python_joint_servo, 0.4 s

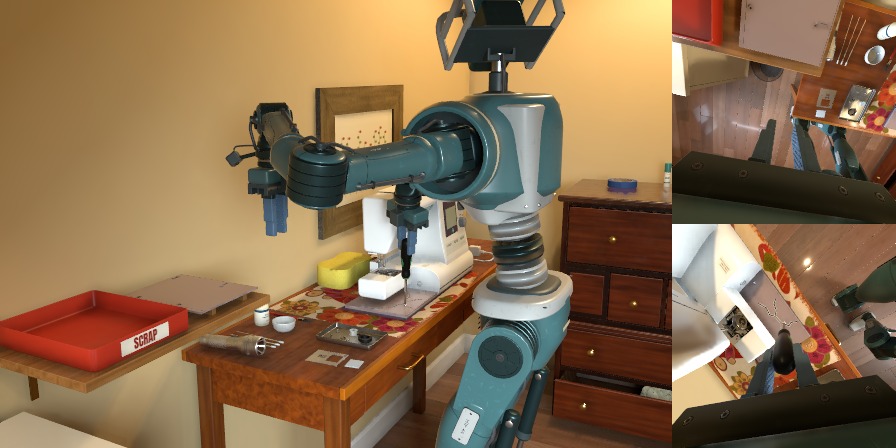R joints 89 40 -111 135 -112 89 33, 308 -176 952, 12 -23 -96, -89 40 -21, 25. L joints 79 76 -66 123 95 -103 46, 357 328 1098, 0 0 -100, -1 -100 0, 23. Torso joints 471. Base. Camera -393 1389 1382, 49 -85 -21, -87 -50 -2
right.servo_j([1.555, 0.706, -1.944, 2.353, -1.947, 1.562, 0.572])
right.gripper.move(0.025)
left.servo_j([1.380, 1.334, -1.147, 2.143, 1.661, -1.795, 0.803])
left.gripper.move(0.023)
torso.move(0.471)
base.move(0.000, 0.000, 0.000)

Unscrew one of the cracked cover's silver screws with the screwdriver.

right.servo_j([1.476, 0.714, -1.866, 2.352, -1.967, 1.628, 1.452])
right.gripper.move(0.000)
left.servo_j([1.380, 1.334, -1.147, 2.143, 1.660, -1.794, 0.803])
